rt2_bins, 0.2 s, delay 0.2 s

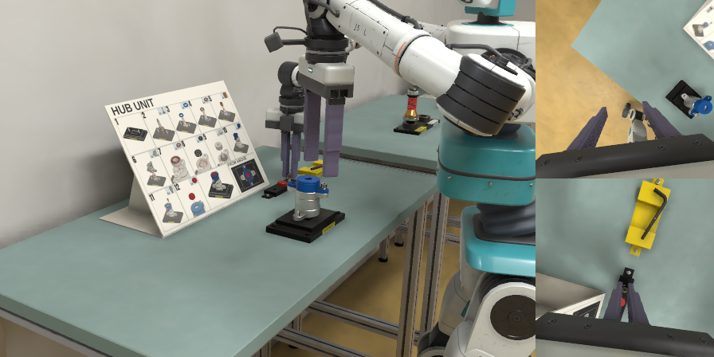R 504 -183 36, 0 1 -100, -99 16 0, 12. L 337 368 238, 0 0 -100, 50 -86 0, 80. Base. Camera 182 1353 531, 23 -92 -31, -97 -25 2

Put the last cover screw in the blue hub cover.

0 122 153 152 127 128 175 255 128 128 128 128 128 128 95 128 128 128
